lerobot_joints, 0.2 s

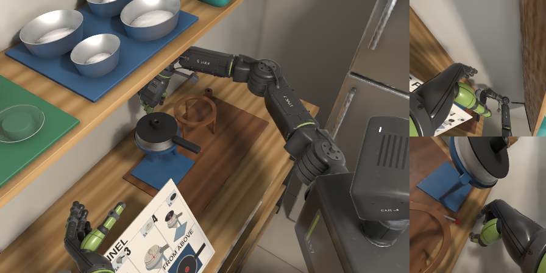R joints 111 82 -110 59 -68 74 102, 430 -645 156, 2 -31 -95, 67 71 -22, 24, tips 15 19 124, 16 74 125, 6 44 74, -10 40 66, -22 39 60. L joints 69 6 -38 73 -90 55 -99, 561 -138 383, -35 -93 11, -83 36 44, 96, tips 15 12 123, 21 -106 124, 4 -106 125, -13 -107 122, -28 -104 102. Torso joints 422. Base. Camera 418 274 1060, -11 -65 -76, -99 14 3
{"right_j1.pos": 110.9, "right_j2.pos": 81.8, "right_j3.pos": -109.5, "right_j4.pos": 58.9, "right_j5.pos": -68.1, "right_j6.pos": 73.6, "right_j7.pos": 101.9, "right_grip.pos": 25, "right_thumb_x.pos": 15.2, "right_thumb_y.pos": 19.4, "right_thumb_z.pos": 123.9, "right_index_x.pos": 15.6, "right_index_y.pos": 74.1, "right_index_z.pos": 124.9, "right_middle_x.pos": 6.0, "right_middle_y.pos": 43.6, "right_middle_z.pos": 74.3, "right_ring_x.pos": -10.0, "right_ring_y.pos": 39.9, "right_ring_z.pos": 66.2, "right_little_x.pos": -21.6, "right_little_y.pos": 39.0, "right_little_z.pos": 59.7, "left_j1.pos": 68.7, "left_j2.pos": 6.4, "left_j3.pos": -38.3, "left_j4.pos": 73.3, "left_j5.pos": -89.7, "left_j6.pos": 55.4, "left_j7.pos": -99.4, "left_grip.pos": 100, "left_thumb_x.pos": 15.0, "left_thumb_y.pos": 12.0, "left_thumb_z.pos": 123.1, "left_index_x.pos": 21.1, "left_index_y.pos": -105.6, "left_index_z.pos": 124.2, "left_middle_x.pos": 4.0, "left_middle_y.pos": -106.2, "left_middle_z.pos": 125.3, "left_ring_x.pos": -12.6, "left_ring_y.pos": -106.9, "left_ring_z.pos": 121.5, "left_little_x.pos": -28.1, "left_little_y.pos": -104.4, "left_little_z.pos": 102.2, "t1.pos": 422.0, "forward.pos": 0.0, "left.pos": 0.0, "turn_left.pos": 0.0}

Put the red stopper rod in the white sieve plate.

{"right_j1.pos": 110.5, "right_j2.pos": 80.2, "right_j3.pos": -114.5, "right_j4.pos": 57.6, "right_j5.pos": -64.5, "right_j6.pos": 70.0, "right_j7.pos": 100.2, "right_grip.pos": 27, "right_thumb_x.pos": 15.3, "right_thumb_y.pos": 18.1, "right_thumb_z.pos": 124.0, "right_index_x.pos": 15.5, "right_index_y.pos": 75.2, "right_index_z.pos": 125.0, "right_middle_x.pos": 6.0, "right_middle_y.pos": 43.7, "right_middle_z.pos": 74.7, "right_ring_x.pos": -10.2, "right_ring_y.pos": 40.0, "right_ring_z.pos": 66.6, "right_little_x.pos": -21.4, "right_little_y.pos": 39.0, "right_little_z.pos": 60.1, "left_j1.pos": 68.6, "left_j2.pos": 6.5, "left_j3.pos": -38.3, "left_j4.pos": 73.4, "left_j5.pos": -89.8, "left_j6.pos": 55.4, "left_j7.pos": -99.4, "left_grip.pos": 100, "left_thumb_x.pos": 15.0, "left_thumb_y.pos": 12.0, "left_thumb_z.pos": 123.1, "left_index_x.pos": 21.1, "left_index_y.pos": -105.6, "left_index_z.pos": 124.2, "left_middle_x.pos": 3.9, "left_middle_y.pos": -106.2, "left_middle_z.pos": 125.3, "left_ring_x.pos": -12.6, "left_ring_y.pos": -106.9, "left_ring_z.pos": 121.5, "left_little_x.pos": -28.2, "left_little_y.pos": -104.4, "left_little_z.pos": 102.2, "t1.pos": 422.9, "forward.pos": 0.2, "left.pos": -0.1, "turn_left.pos": 0.0}
